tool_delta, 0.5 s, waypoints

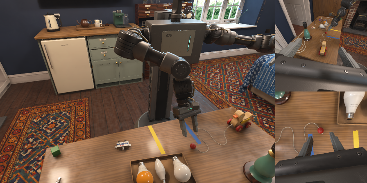R 228 521 482, 20 88 -43, -91 0 -42, 50. L 703 299 688, -78 31 -54, -51 19 84, 110. Camera 1378, 0 54 84, 100 1 0

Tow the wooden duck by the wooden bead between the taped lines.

R500499567500501500500 L500500500
